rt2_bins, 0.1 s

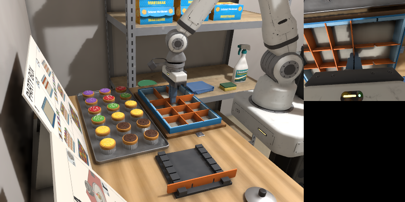R 442 -84 809, 0 0 -100, 11 -99 0, 1. Base. Camera 760 723 1250, -25 -85 -46, -96 27 2

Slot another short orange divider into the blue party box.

0 128 128 126 128 128 128 254 128 128 128
